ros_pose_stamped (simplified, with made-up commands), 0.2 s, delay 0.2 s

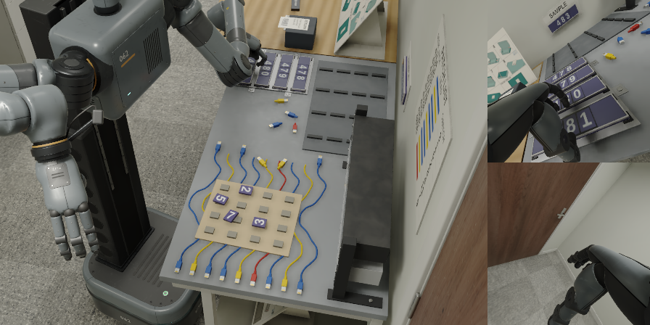R 358 -518 482, 0 0 -100, 71 -71 0, 96, tips 17 -13 122, 29 106 123, 6 107 125, -18 107 121. L 153 579 25, 4 -4 -100, -91 -41 -2, 31, tips 15 -14 108, 27 -78 109, 6 -45 64, -14 -43 56. Base. Camera 902 -932 1296, -31 61 -73, 89 45 -1
right_pose: {position: {x: 0.3582, y: -0.5179, z: 0.4824}, orientation: {x: 0.924, y: 0.382, z: -0.003, w: 0.001}}
right_gripper: {position: 0.0960}
right_thumb: {thumb_x: 0.0169, thumb_y: -0.0127, thumb_z: 0.1219}
right_index: {index_x: 0.0291, index_y: 0.1060, index_z: 0.1235}
right_middle: {middle_x: 0.0056, middle_y: 0.1070, middle_z: 0.1246}
right_ring: {ring_x: -0.0180, ring_y: 0.1068, ring_z: 0.1211}
left_pose: {position: {x: 0.1529, y: 0.5786, z: 0.0252}, orientation: {x: 0.839, y: -0.543, z: 0.029, w: 0.008}}
left_gripper: {position: 0.0306}
left_thumb: {thumb_x: 0.0146, thumb_y: -0.0142, thumb_z: 0.1082}
left_index: {index_x: 0.0268, index_y: -0.0776, index_z: 0.1094}
left_middle: {middle_x: 0.0056, middle_y: -0.0451, middle_z: 0.0635}
left_ring: {ring_x: -0.0136, ring_y: -0.0433, ring_z: 0.0562}
base: {forward: 0.0000, left: 0.0000, turn_left: 0.000}

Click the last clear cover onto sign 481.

right_pose: {position: {x: 0.3586, y: -0.5176, z: 0.4822}, orientation: {x: 0.924, y: 0.382, z: -0.003, w: 0.001}}
left_pose: {position: {x: 0.1556, y: 0.5568, z: 0.1030}, orientation: {x: 0.840, y: -0.542, z: 0.029, w: 0.008}}
left_gripper: {position: 0.0308}
left_thumb: {thumb_x: 0.0161, thumb_y: -0.0142, thumb_z: 0.1081}
left_index: {index_x: 0.0268, index_y: -0.0785, index_z: 0.1090}
left_middle: {middle_x: 0.0056, middle_y: -0.0445, middle_z: 0.0710}
left_ring: {ring_x: -0.0135, ring_y: -0.0416, ring_z: 0.0625}
